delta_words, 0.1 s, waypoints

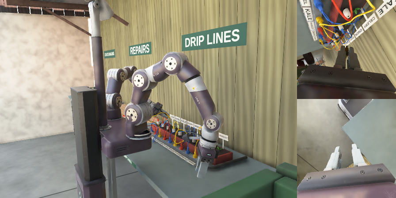R 196 455 842, -20 97 11, 6 -10 99, 32. L 125 410 1601, 80 51 -32, 59 -57 57, 11. Base. Camera 636, -1 17 99, 100 4 0

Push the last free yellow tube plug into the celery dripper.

R right 0 tipaway 0 L right 7 down 1 away 1 tipnear 3 ccw 4 tipleft 2 close 11 B500500500
